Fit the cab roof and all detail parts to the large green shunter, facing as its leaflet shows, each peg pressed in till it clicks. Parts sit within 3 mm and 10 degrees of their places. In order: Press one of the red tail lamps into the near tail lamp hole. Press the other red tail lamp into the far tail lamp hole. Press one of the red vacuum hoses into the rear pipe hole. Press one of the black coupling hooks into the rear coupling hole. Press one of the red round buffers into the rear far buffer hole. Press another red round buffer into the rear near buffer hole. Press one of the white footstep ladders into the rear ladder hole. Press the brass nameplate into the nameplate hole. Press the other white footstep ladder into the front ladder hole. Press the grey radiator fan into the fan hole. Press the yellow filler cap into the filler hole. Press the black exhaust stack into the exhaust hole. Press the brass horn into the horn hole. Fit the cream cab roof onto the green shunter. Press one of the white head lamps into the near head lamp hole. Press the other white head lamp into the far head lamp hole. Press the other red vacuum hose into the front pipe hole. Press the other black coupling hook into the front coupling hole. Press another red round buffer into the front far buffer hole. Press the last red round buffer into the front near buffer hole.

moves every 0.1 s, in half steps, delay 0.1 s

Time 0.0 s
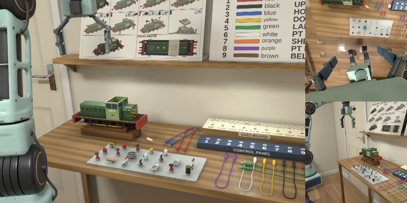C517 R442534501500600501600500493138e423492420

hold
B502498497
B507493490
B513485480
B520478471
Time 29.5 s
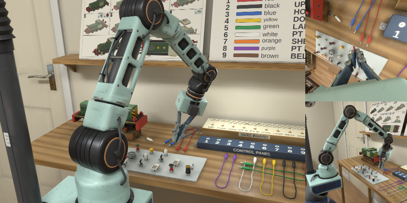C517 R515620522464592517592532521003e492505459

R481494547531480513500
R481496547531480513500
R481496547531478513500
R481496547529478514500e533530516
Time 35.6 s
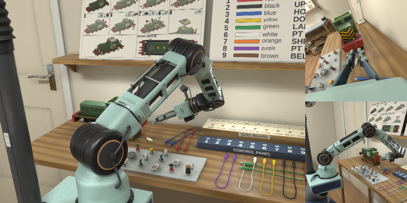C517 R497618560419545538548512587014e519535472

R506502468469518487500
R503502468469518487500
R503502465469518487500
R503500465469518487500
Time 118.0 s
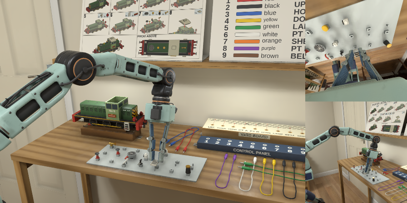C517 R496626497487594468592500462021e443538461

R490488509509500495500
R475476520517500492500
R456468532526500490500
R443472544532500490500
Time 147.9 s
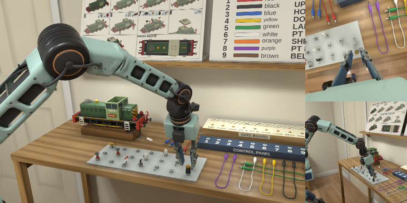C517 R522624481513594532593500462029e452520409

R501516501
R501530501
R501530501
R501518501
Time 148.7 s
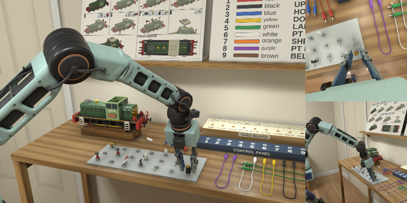C517 R522629481513594531593500462028e454522410

hold
hold
hold
hold
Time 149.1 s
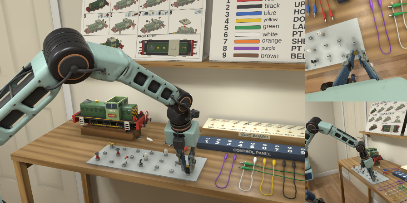C517 R522629481513594531593500462015e454522409

hold
R500496500
R500490500
R500480500
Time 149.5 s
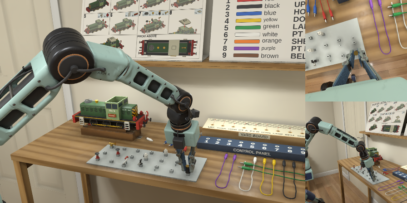C517 R522628481513594531593500462014e454522409

R500476500
R500482500
hold
hold
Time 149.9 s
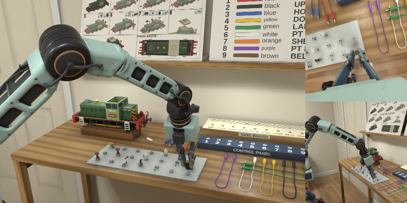C517 R522625481513594531593500462014e452520409

hold
R488482516
R473464533
R457454550
R446456560
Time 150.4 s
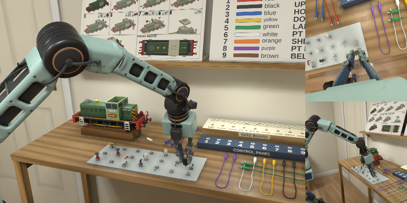C517 R518620486513594532592500462014e449516412

R440458568
R437458574
R434460574
R434462574
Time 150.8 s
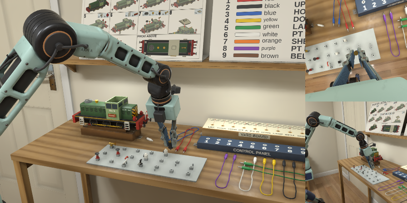C517 R505611501513594531592500462014e441510420

R436464575e475488531
R437464576
R436464575
R434464574
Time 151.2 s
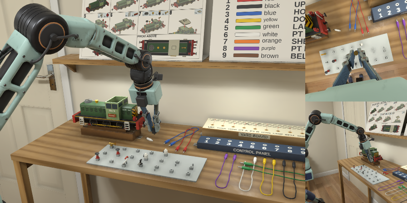C517 R493604515513594531592500462014e436508426

R437466574
R436466575501500501500
R436466578
R439468575
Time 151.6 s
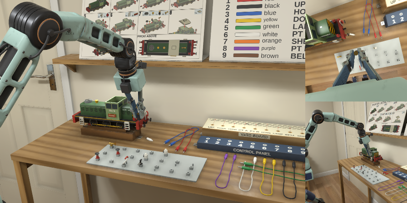C517 R478596531513594532592500462014e431507434

R439468575
R436468575
R436470575e485518549
R434472579e486524553
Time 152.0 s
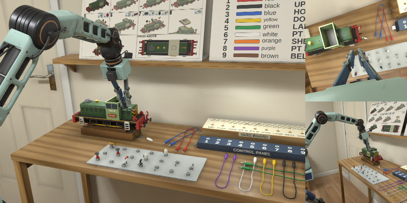C517 R464589547512594532592501462014e426509444

R437480579
R434486582
R437498582
R441508578
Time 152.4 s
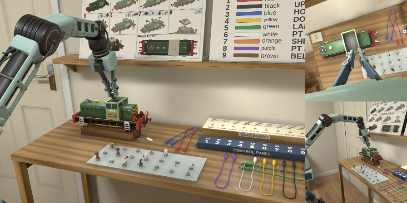C517 R448584567512594532592501462014e421518461

R452522566
R465530551
R479532533501500499500
R489526521
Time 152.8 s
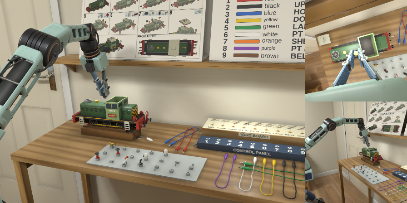C517 R439589580512594531592501462014e416527472

R495512510
hold
R501500499
hold
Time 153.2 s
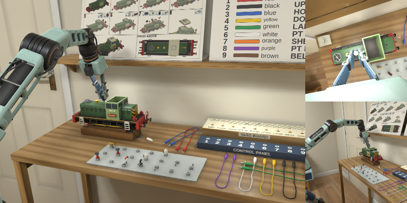C517 R438591582513594532592500462014e416528473

hold
R500506500
R500510500499500499500
R501512499
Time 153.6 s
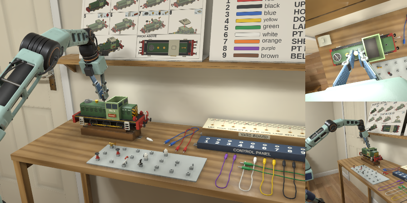C517 R438592582513594532592500462014e416528473

R500510500
R500512500
R500516500
hold
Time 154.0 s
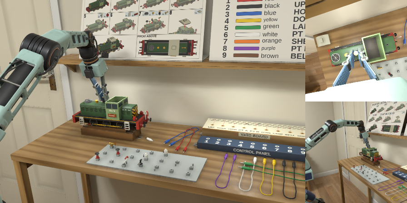C517 R438594582513594532592500462014e416528473

R500506497
hold
hold
R500518500
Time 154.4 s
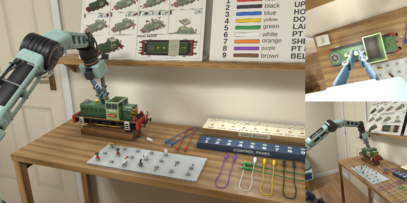C517 R438595582513594532592500462014e417528473

R500530500
R500540500
R501544499
R501546499
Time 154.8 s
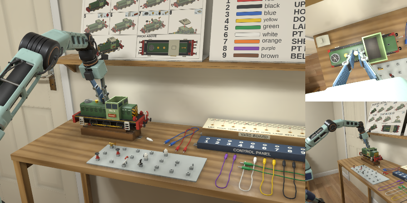C517 R438596582514593534592500462014e416527473

R501542499
R501524499
R501506499
R501500499
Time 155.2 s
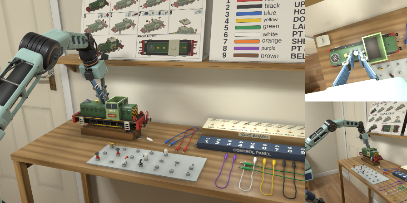C517 R438596582513594533592500462014e416528473

R501498499
R501496499
hold
hold
R500496497500500500510
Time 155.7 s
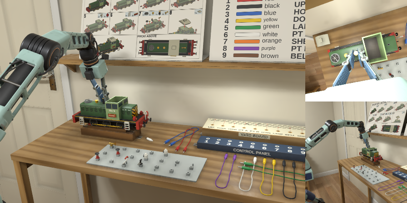C517 R438596582513594532592500462014e416528473

hold
hold
R499502501
R499498501
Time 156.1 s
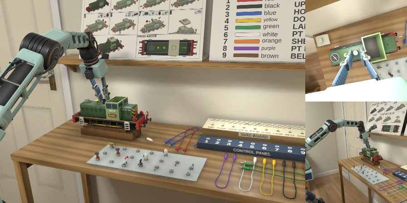C517 R438595582513594532592500462025e416528473

R500490500
R500482500
R500476500
R501474489497500500500
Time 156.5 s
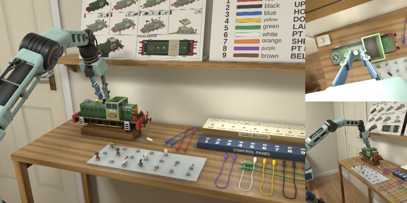C517 R438591582513594532592500462025e416528473

R503476465496502498500
R506486438e511444444
R511502417499504499500e515432424
R515526410497504500515
